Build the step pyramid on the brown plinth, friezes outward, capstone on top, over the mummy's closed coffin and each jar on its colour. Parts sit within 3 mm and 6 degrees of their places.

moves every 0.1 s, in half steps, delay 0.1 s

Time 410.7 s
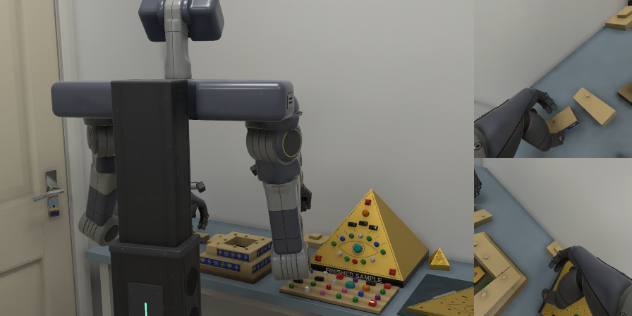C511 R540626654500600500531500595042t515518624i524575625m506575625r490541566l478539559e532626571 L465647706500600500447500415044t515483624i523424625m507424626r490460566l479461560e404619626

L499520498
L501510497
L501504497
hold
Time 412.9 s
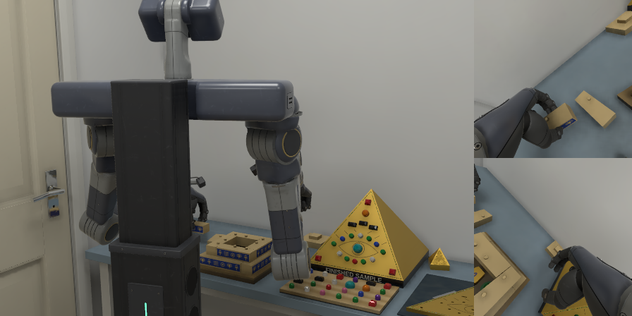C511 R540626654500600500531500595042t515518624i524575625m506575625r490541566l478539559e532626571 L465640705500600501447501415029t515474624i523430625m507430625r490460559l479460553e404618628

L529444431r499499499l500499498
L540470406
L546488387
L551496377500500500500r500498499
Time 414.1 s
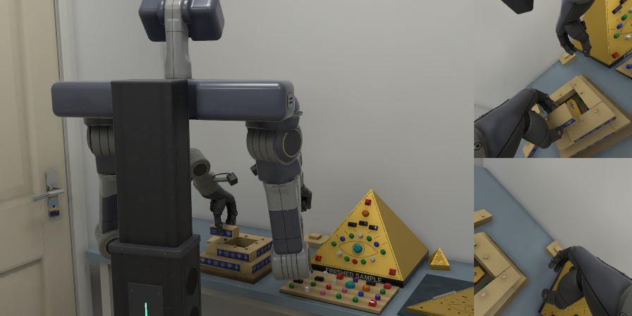C511 R540626654500600500531500595042t515518624i524575625m506575625r490541566l478539559e532626571 L490627645500600500447500415029t515474624i523430625m507430625r490457556l478458551e415624615

L502514493e497506478
L499508498e497502486
Le498502494
hold
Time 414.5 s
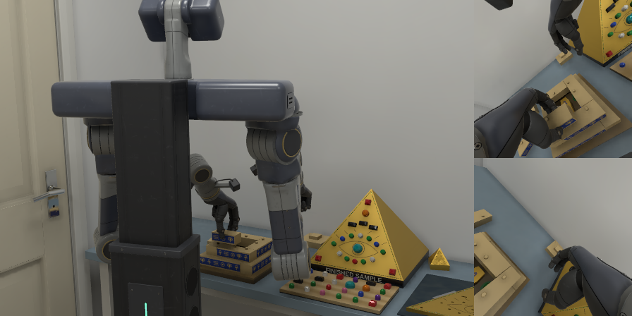C511 R540626654500600500531500595042t515518624i524575625m506575625r490541566l478539559e532626571 L491630643500600500447500415029t515474624i523430625m507430625r490457556l478458551e415625610

hold
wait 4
L501500497
L504500499502500499500
L504500499
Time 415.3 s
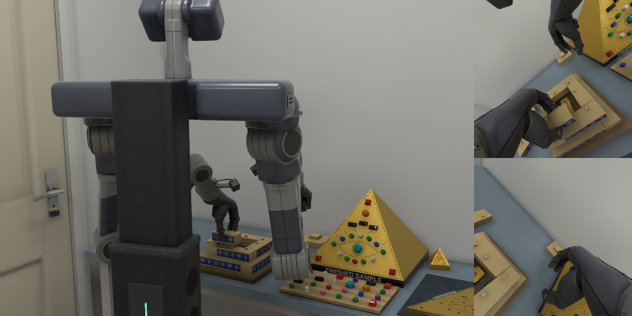C511 R540626654500600500531500595042t515518624i524575625m506575625r490541566l478539559e532626571 L491630643500600500447500415029t515474624i523430625m507430625r490457556l478458551e415625610

L504502499
L502506499499502498500
L500510500
L499510498500500500500
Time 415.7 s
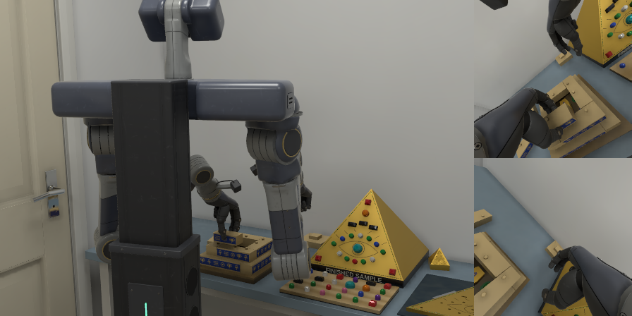C511 R540626654500600500531500595042t515518624i524575625m506575625r490541566l478539559e532626571 L492631643500600500447501415029t515474624i523430625m507430625r490457556l478458551e415625609

L499508498
L499504498
hold
hold
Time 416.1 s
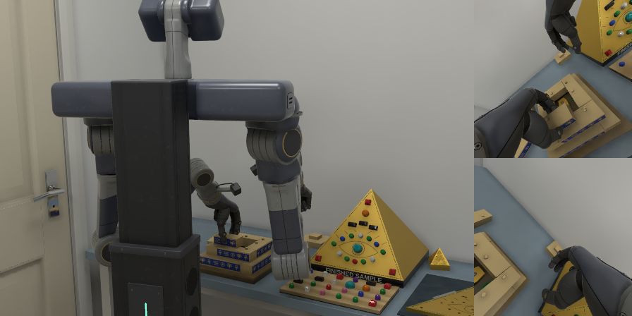C511 R540626654500600500531500595042t515518624i524575625m506575625r490541566l478539559e532626571 L493633643500600500447500415029t515474624i523430625m507430625r490457556l478458551e415626605

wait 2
Lt501485496i500508499m499508498
Lt501500500i500501500m500501500
Lt500501500i500499500m500499500
Lt500502500i499497500m500497500
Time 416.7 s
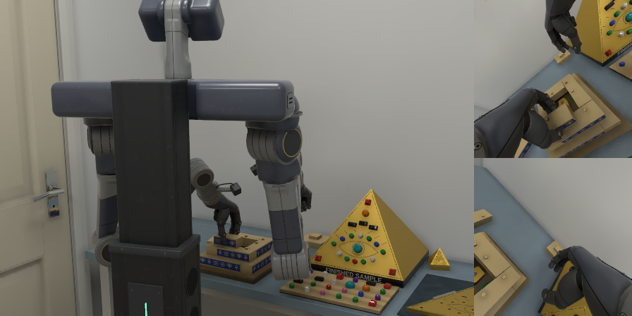C511 R540626654500600500531500595042t515518624i524575625m506575625r490541566l478539559e532626571 L493633643500600500447500415032t516476624i524429625m507429625r490457556l478458551e415626605

Lt500503500i500496500m500496500
Lt500507500i500495500m500495500r500501502l500501501
Lt500506500i500497500m500497500r500500504l501503503
Lt500503500i500499500r500501503l501502505
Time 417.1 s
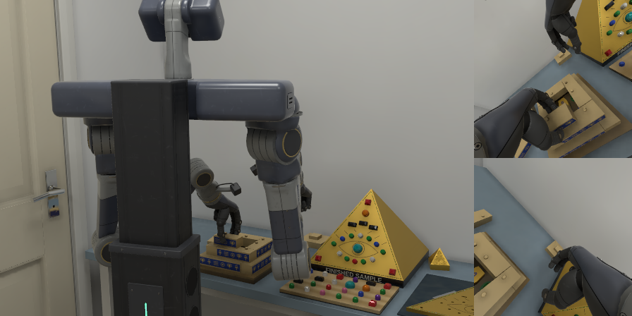C511 R540626654500600500531500595042t515518624i524575625m506575625r490541566l478539559e532626571 L493633643500600500447500415042t515481624i523424625m507424625r490458557l478459551e415626605

Lr500502506
Lr500502505l500500502
L497496499r500501505l500500502
L497486499r500500502
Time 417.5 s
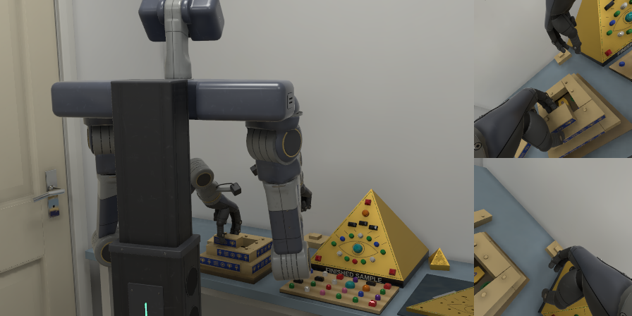C511 R540626654500600500531500595042t515518624i524575625m506575625r490541566l478539559e532626571 L492633643500600500447500415044t515483624i523423625m507423625r490460564l479461556e415626605

L497472499r500500502l500500502
L499458498r500500501
L495460504l501500502
L487476511500504500500
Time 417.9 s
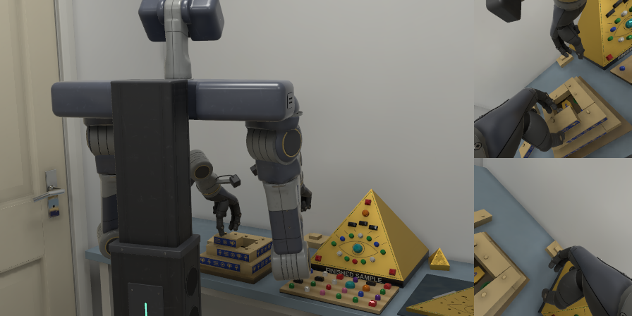C511 R540626654500600500531500595042t515518624i524575625m506575625r490541566l478539559e532626571 L492626643501600501447501415044t515483624i523423625m507423625r490460566l478461558e416624615

L469490527500508500500e479502488
L448496545500512500500
L431498564500518500500
L417500579500520500500
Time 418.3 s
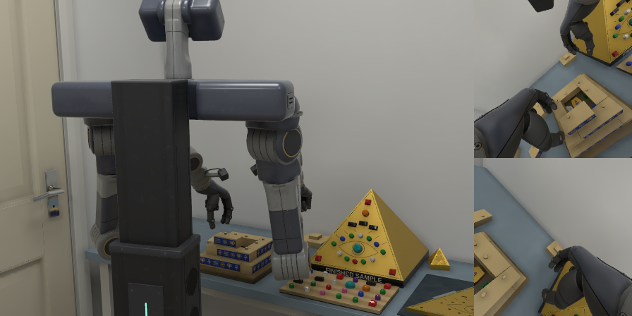C511 R540626654500600500531500595042t515518624i524575625m506575625r490541566l478539559e532626571 L484624651500600500440500420044t515483624i523423625m507423625r490460566l479461559e413624614

L408500589500522500500
L406502589500524500500
L406510589503524501500e452486527
L404524590501524502500e448484526
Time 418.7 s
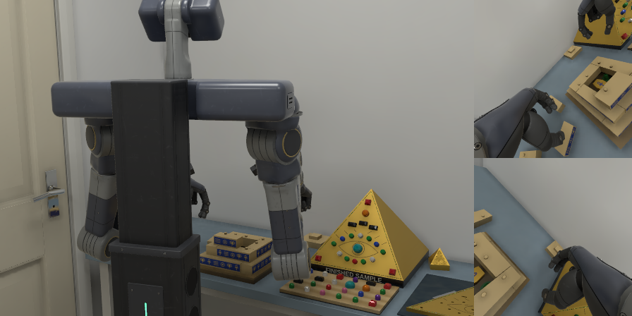C511 R540626654500600500531500595042t515518624i524575625m506575625r490541566l478539559e532626571 L464625671500600500428500431044t515483624i523423625m507423625r490460566l479461559e407624610

L404540590500524500500e455482524
L408552589500524500500e458480525
L415556580502522499500e460478531
L425552570502520499500e464476531
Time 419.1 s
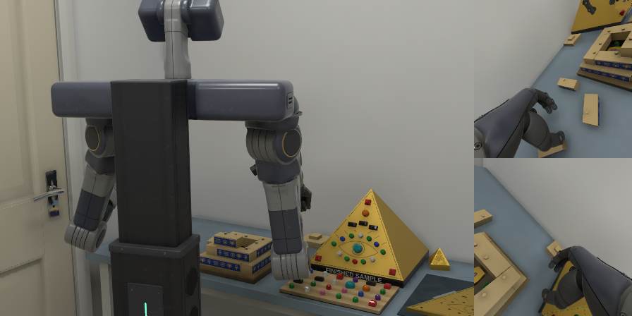C511 R540626654500600500531500595042t515518624i524575625m506575625r490541566l478539559e532626571 L443634691500600499417500445044t515483624i523423625m507423625r490460566l479461559e397620616

L442544554501514502500
L463532534501510502500
L481520517
L494510506502502499500
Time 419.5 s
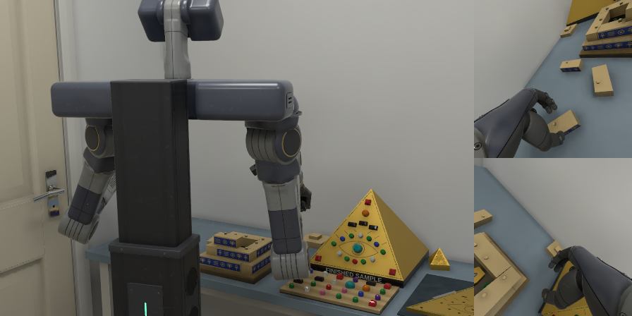C511 R540626655500600500531500595042t515518624i524575625m506575625r490541566l478539559e532626571 L432643702500600499411500454044t515483624i523423625m507423625r490460566l479461559e391616621

hold
hold
hold
hold
hold
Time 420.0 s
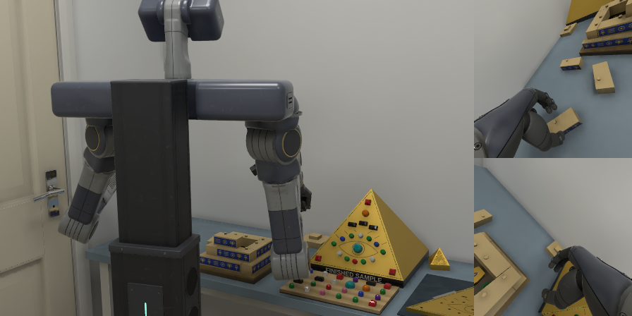C511 R540626654500600500531500595042t515518624i524575625m506575625r490541566l478539559e532626571 L432644702500600500411500454044t515483624i523423625m507423625r490460566l479461559e391615622

L499510496
L499522496501500502500
L501528497
L501526497
